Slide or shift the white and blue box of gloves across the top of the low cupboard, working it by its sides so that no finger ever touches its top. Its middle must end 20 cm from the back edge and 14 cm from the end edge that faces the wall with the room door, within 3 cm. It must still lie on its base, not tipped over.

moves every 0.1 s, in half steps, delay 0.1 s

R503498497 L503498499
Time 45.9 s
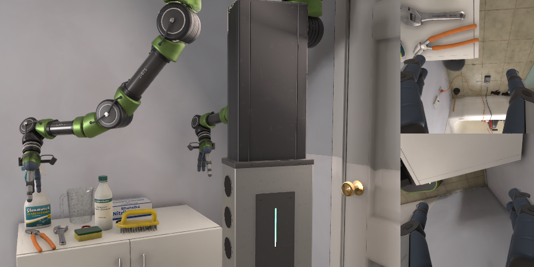C504 R505577712501600500474500597126t500425646i512574647m488574647e548494662 L348577598500600500526500404126t500575645i512426647m488426647e426506591

R499498497502500501500 L505496504
R492498499505498504500 L506496513502502501500
R478496503510496508500 L513496532506506500500
R464498507517494512500 L520496553511512497500
R448498512524492516500 L529494577516518497500
R432498513531488521500 L537492599520522496500
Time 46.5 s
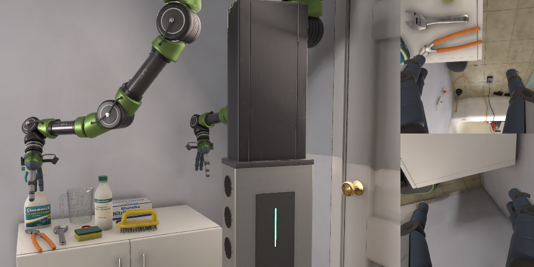C504 R501577713498600505472495596126t500425646i512574647m488574647e548495661 L349577602501600503524502403126t500575645i512426647m488426647e427506592

R422494514536486525500 L542490613522526497500
R420492513540486526500 L546488621524526497500
R420490511539486528500 L550486622526528498500
R423488510539488528500 L554484621528528499500
R425484509539486528500 L555482620528528499500
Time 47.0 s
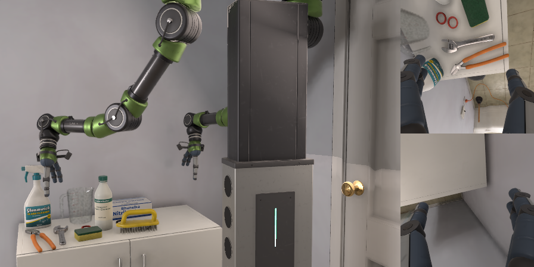C504 R485576717480594528467467588126t500425646i512574647m488574647e547501653 L357576626505598517506517402126t500575645i512426647m488426647e432509598

R427484505539488528500 L557480620527528501500
R432480503539486528500 L558480618527528501500
R433478499539486528500 L560478617527528501500
R437476498539486528500 L563476616527528501500
R439472494541488528500 L563472614527528501500
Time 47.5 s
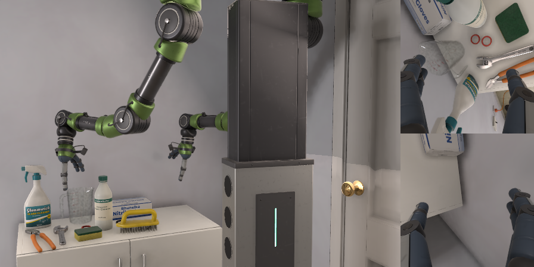C504 R469573719459577549469438572126t500425646i512574647m488574647e548507644 L369572652510593534487535407126t500575645i512426647m488426647e439512602

R443470494539488528500 L566472611527528501500
R446468490539488528500 L568470611529530501500
R449464489539486528500 L571470610529528501500
R453464484539486528500 L571468608529528501500
R457462484537486527500 L570468601527526503500
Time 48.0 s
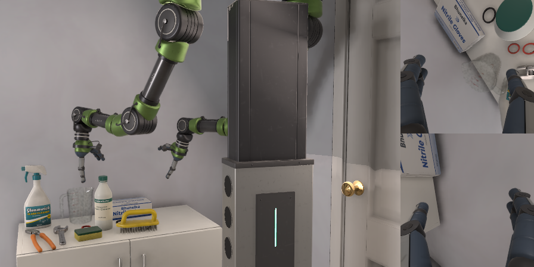C504 R455566719441551563478415548126t500425646i512574647m488574647e550512636 L382566676518585549468552421126t500575645i512426647m488426647e444513607

R461464483534488526500 L564468591527524503500
R468466483528490522500 L556472578523520501500
R475472485526492517500 L549476563518516502500
R483476488519494513500 L537482546515512501500
R491484491514496509500 L525486532510508501500
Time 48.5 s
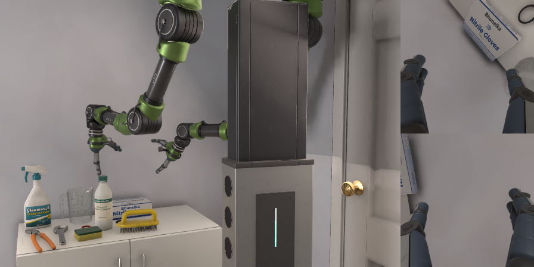C504 R447559716429525566490404525126t500425646i512574647m488574647e553515631 L395561696526576559455564437126t500575645i512426647m488426647e448513611

R496490494 L515492518
R499494497503498503500
hold
hold
hold
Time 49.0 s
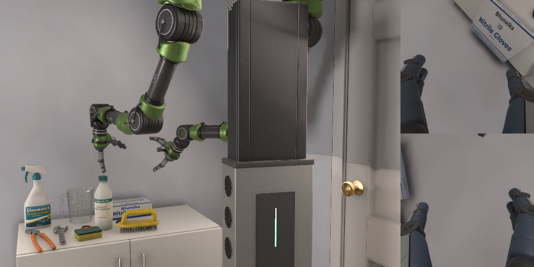C504 R445557715427518566494402519126t500425646i512574647m488574647e553516630 L398559700528574562453566442126t500575645i512426647m488426647e449513612

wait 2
R505496497 L506496496
R506496496 L506494496
hold
R505496497
hold
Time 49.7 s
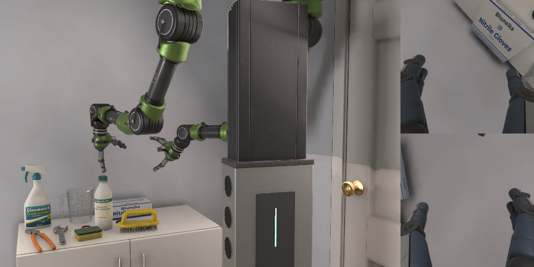C504 R445556714427518566494402519126t500425646i512574647m488574647e554516630 L398559700527574562453566442126t500575645i512426647m488426647e449513612

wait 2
R503500499
R503506497e497506503 L503506497e499506502
R503520497e497520503 L503518497e499520502
R503536497e497536503 L503536497e499538502
R503552499e497546503 L503552499e497548501
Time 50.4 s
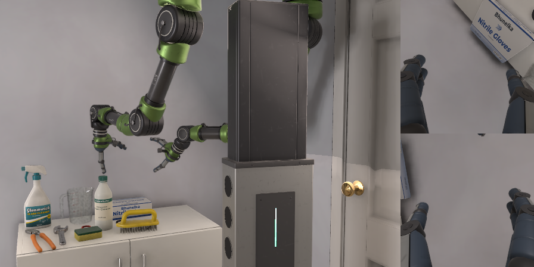C504 R445557714427518566494402519126t500425646i512574647m488574647e554517630 L398560700527574562453566442126t500575645i512426647m488426647e449514611

R503562499e494550504 L503562499e499552502
R502560501e494550504 L503560499e499552502
R503556499e497550503 L503556499e499552502
R503552499e497552503 L503552499e499552502
R503552497e497552503 L503552499e497552501
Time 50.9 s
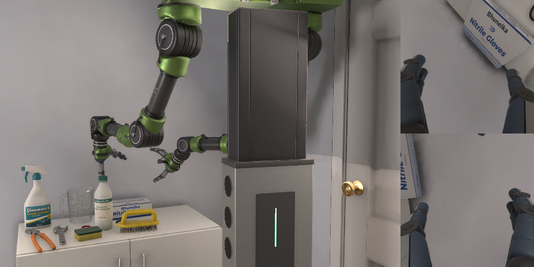C504 R445571715427518566494402519126t500425646i512574647m488574647e554528630 L398573700528574562453566442126t500575645i512426647m488426647e450525611

R503550497e497552501 L503550499e497552503
R503550499e497552503 L503550499e497552501
R503552499e497552503 L503550499e497552501
R503548499e497552501 L503546499e499552502
R503538499e499552502 L503538499e497552503
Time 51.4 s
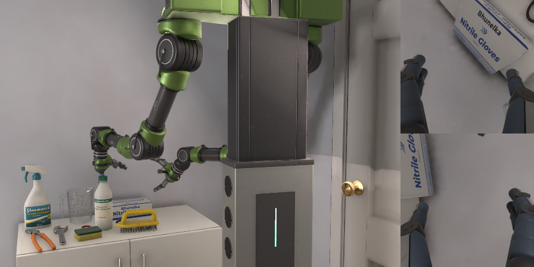C504 R445582714427518566494402519126t500425646i512574647m488574647e554539630 L398585700528574562453566442126t500575645i512426647m488426647e450536611

R503522499
hold
hold
hold
hold
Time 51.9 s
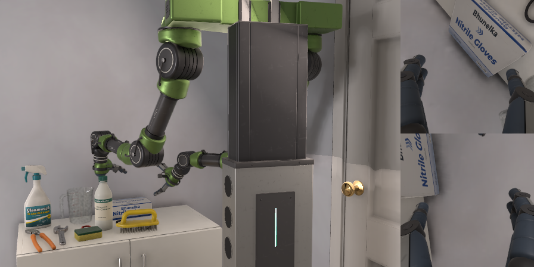C504 R445586715427518566494402519126t500425646i512574647m488574647e554546630 L398588700527574562453566442126t500575645i512426647m488426647e449543612

hold
R499500504 L497502501
R497504509499502497500 L493508502
R492516516497502495500 L490522505499500502500
R489530521494502492500 L490538505499500504500
R484544522493502489500 L494554506498498506500
